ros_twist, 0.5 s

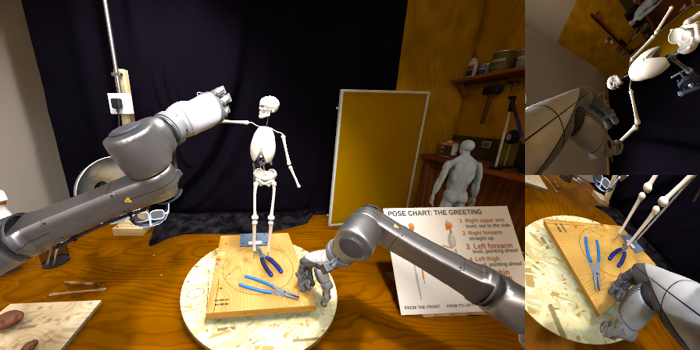R 612 -138 86, -8 -3 -100, 86 51 -8, 49, tips 13 18 134, 25 85 136, 6 83 135, -11 84 131. L 697 133 568, 96 18 24, -8 93 -37, 30, tips 15 -28 134, 25 -73 136, 6 -74 135, -11 -75 131. Base. Head 0 15. Camera 143 2 543, 97 0 -26, 0 -100 0

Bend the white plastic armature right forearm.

right_twist: {linear: {x: 0.000, y: 0.000, z: 0.000}, angular: {x: 0.00, y: 0.00, z: 0.00}}
right_gripper: {position: 0.050}
right_thumb: {thumb_x: 0.000, thumb_y: 0.000, thumb_z: 0.000}
right_index: {index_x: 0.000, index_y: -0.002, index_z: 0.000}
right_middle: {middle_x: 0.000, middle_y: 0.002, middle_z: 0.000}
right_ring: {ring_x: 0.000, ring_y: 0.000, ring_z: 0.000}
left_twist: {linear: {x: 0.057, y: 0.008, z: 0.021}, angular: {x: 0.03, y: 0.04, z: 0.01}}
left_gripper: {position: 0.029}
left_thumb: {thumb_x: 0.000, thumb_y: 0.000, thumb_z: 0.000}
left_index: {index_x: 0.000, index_y: 0.000, index_z: 0.000}
left_middle: {middle_x: 0.000, middle_y: 0.000, middle_z: 0.000}
left_ring: {ring_x: 0.000, ring_y: 0.000, ring_z: 0.000}
cmd_vel: {linear: {x: 0.000, y: 0.000}, angular: {z: 0.000}}
head: {pan: 0.00, tilt: 0.00}
